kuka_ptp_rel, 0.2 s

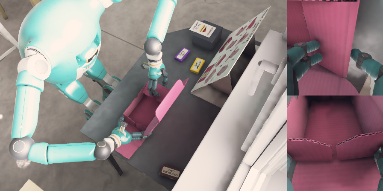R joints 61 77 -46 101 136 -46 10, 500 -158 24, 8 86 -50, 100 -9 1, 126, tips 0 -76 144, 12 73 146, -12 72 147. L joints 129 55 -99 111 87 -56 -9, 517 27 69, 22 -22 -95, 11 97 -20, 47, tips 0 33 145, 12 -33 146, -12 -29 146. Torso joints 344. Base. Camera 916 -529 1185, -35 38 -86, 84 53 -11

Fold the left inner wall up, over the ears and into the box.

R: GRIP(115.4)
R: SET_middle({middle_x 0.0, middle_y 1.7, middle_z -0.6})
L: PTP_REL {A1 0.44, A2 -0.77, A3 -0.68, A4 0.40, A5 -2.17, A6 -0.58, A7 2.05}
L: GRIP(45.2)
L: SET_thumb({thumb_x 0.0, thumb_y -2.0, thumb_z -0.4})
L: SET_index({index_x 0.0, index_y 1.4, index_z 0.2})
L: SET_middle({middle_x 0.0, middle_y 1.3, middle_z 0.0})
